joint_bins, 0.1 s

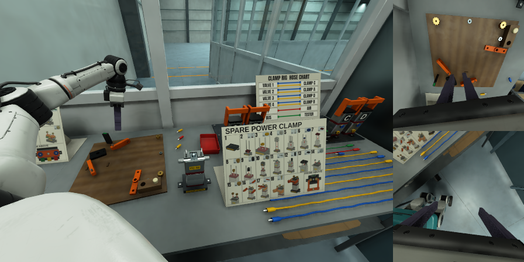R joints 145 76 -101 128 -52 113 -120, 260 -310 327, 0 0 -100, 0 -100 0, 128. L joints 101 78 -93 66 79 -109 -44, 356 654 184, -24 11 -96, -48 -88 1, 25. Torso joints 376. Base. Head 36 36. Camera 141 51 541, 65 48 -59, 59 -81 0

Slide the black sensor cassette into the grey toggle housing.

128 128 128 128 128 128 128 255 124 127 126 115 120 140 100 50 128 128 128 128 128 128
